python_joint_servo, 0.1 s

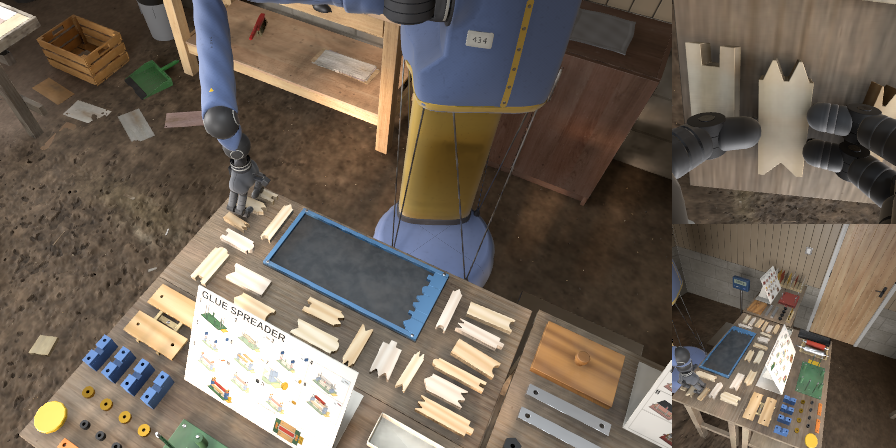R joints 98 106 -124 118 -67 -14 124, 325 -693 21, -1 1 -100, 91 -41 -1, 31, tips 0 -28 159, 15 26 160, -15 26 160. Torso joints 786. Base. Camera 1330 -368 1326, -58 -3 -81, -4 100 -1
arm.servo_j([1.703, 1.853, -2.172, 2.063, -1.169, -0.248, 2.162])
arm.gripper.move(0.031)
arm.move_thumb(0.000, -0.028, 0.159)
arm.move_index(0.015, 0.026, 0.160)
arm.move_middle(-0.015, 0.026, 0.160)
torso.move(0.786)
base.move(0.000, 0.000, 0.000)

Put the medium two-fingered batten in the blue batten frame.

arm.servo_j([1.700, 1.860, -2.146, 2.072, -1.193, -0.242, 2.168])
arm.gripper.move(0.017)
arm.move_thumb(0.000, -0.022, 0.156)
arm.move_index(0.015, 0.021, 0.158)
arm.move_middle(-0.015, 0.021, 0.158)
